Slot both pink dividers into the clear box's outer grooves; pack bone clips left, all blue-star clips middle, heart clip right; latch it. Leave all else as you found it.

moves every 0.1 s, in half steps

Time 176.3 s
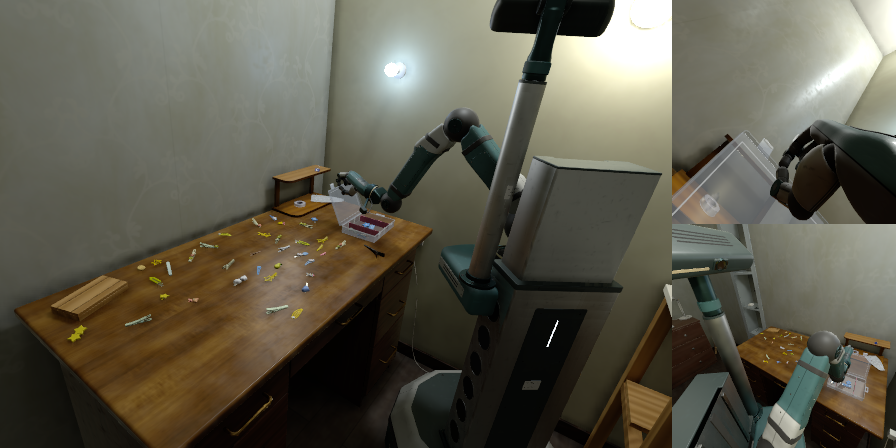C523 R511604590434545560461411524000t518538606i520552607m506545565e594529525

R537488479520500533500t501503499
R537492479520500533500
R533496480519500528500
R525498484514500522500
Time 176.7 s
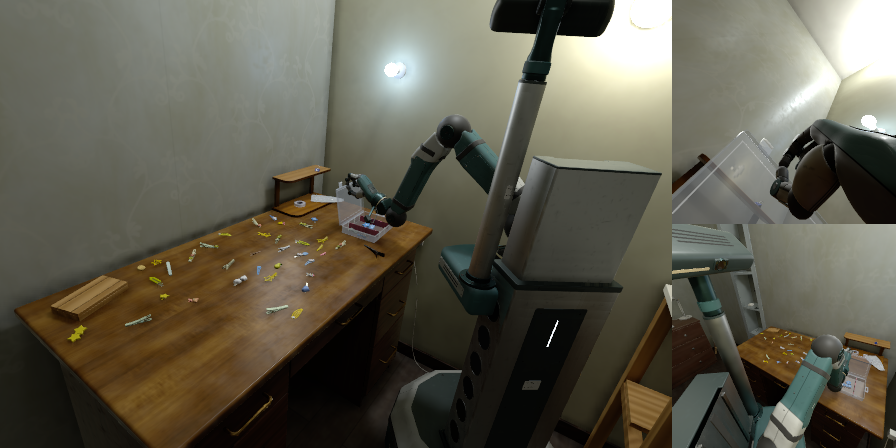C523 R518601586427522565481403512000t518539606i520552608m506545565e591535528

R517500489510500515500
R512502492508500512500i500496498
hold
R502502499
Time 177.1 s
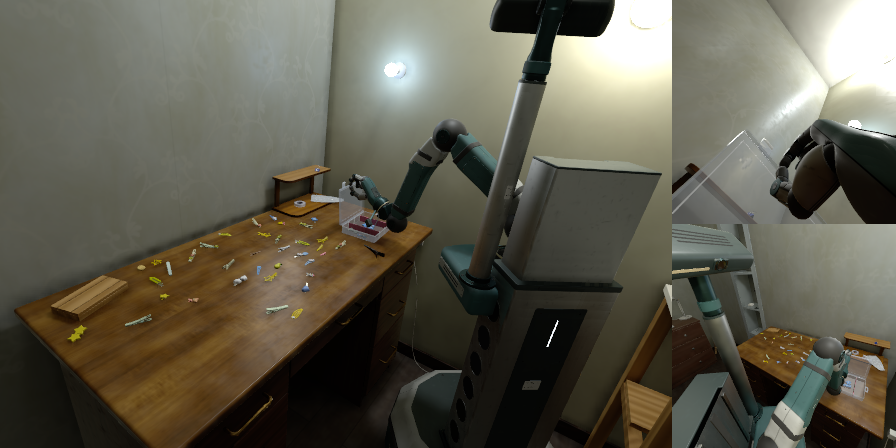C523 R520601584426514565488401508000t518539606i519552608m506545565e589538530

R500502500500500500500
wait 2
Rt500501499i500498499
Rt500499500i500499500
Rt500498500i500502500
Rt500495500i499504500
Rt500490500i499513499m500500502
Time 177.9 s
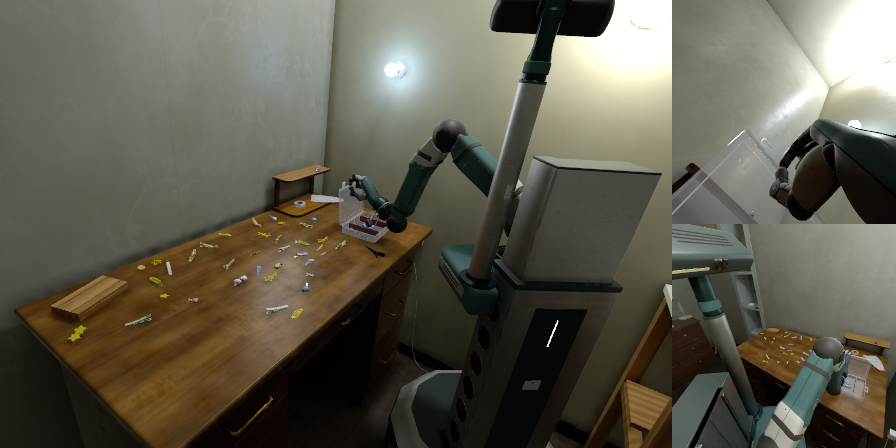C523 R520601584426514565488401508000t518537606i519554608m506545565e589538530

Rt499490501i498514500
Ri499510500m500498505
Rm500499507
Rt500499500
